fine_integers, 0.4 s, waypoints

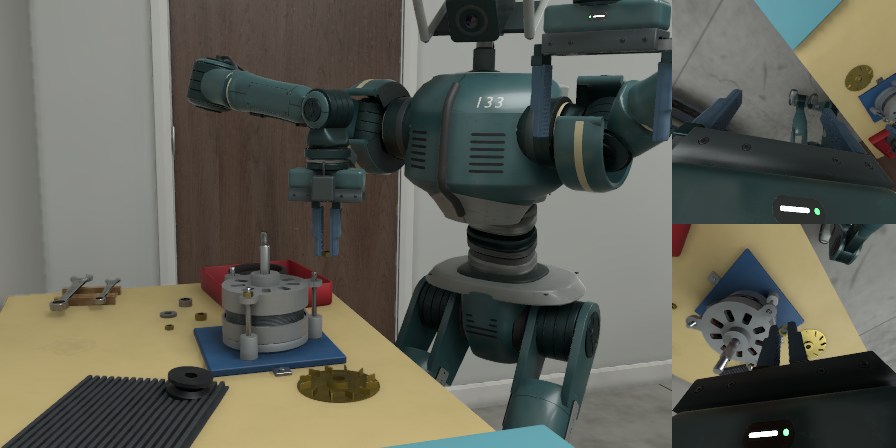R 356 -84 159, 1 0 -100, -50 86 0, 12. L 455 352 356, 0 0 -100, 0 -100 0, 110. Base. Camera 1206 612 381, -77 -61 -17, -62 78 1
35628,-8364,15922,-8164,30223,4,1206,45489,35222,35618,31406,18,5,11000,0,0,0

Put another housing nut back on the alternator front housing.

35502,-10999,15215,-16355,26783,-53,0,45495,35221,35618,31411,17,4,11000,-10,5,-1
